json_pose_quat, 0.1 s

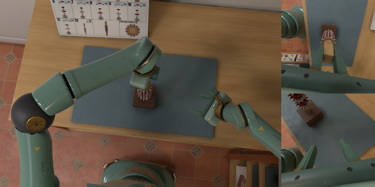R 473 -196 169, 27 51 -82, 89 -45 2, 59. L 499 14 321, -1 0 -100, 98 -18 -1, 24. Base. Camera 274 -21 1125, 21 5 -98, 13 -99 -2
{"right": {"position": [0.473, -0.196, 0.169], "rotation": [0.151, -0.810, -0.504, -0.261], "gripper": 0.059}, "left": {"position": [0.499, 0.014, 0.321], "rotation": [0.005, -0.770, -0.638, 0.005], "gripper": 0.024}, "base": [0.000, 0.000, 0.000]}

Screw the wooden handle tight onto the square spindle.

{"left": {"position": [0.499, 0.015, 0.321], "rotation": [0.006, -0.778, -0.628, 0.005], "gripper": 0.021}}
